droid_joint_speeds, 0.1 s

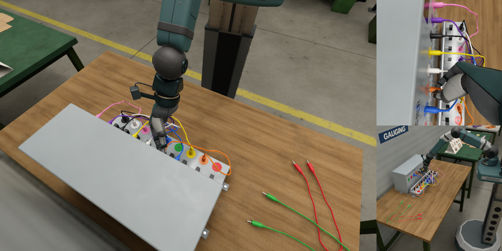R joints 3 61 81 14 135, 748 -17 985, 73 40 -56, -30 -55 -78, 1, tips 13 37 125, 15 59 127, 7 45 62. Torso joints 829. Camera 929 135 1447, -51 -20 -83, -35 94 -1

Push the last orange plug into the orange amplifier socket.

[0.00, 0.00, 0.00, 0.00, 0.00, 1.00, 0.000, 0.000, 0.000, 0.000, 0.000, 0.000, 0.000, 0.000, 0.000, 0.000]
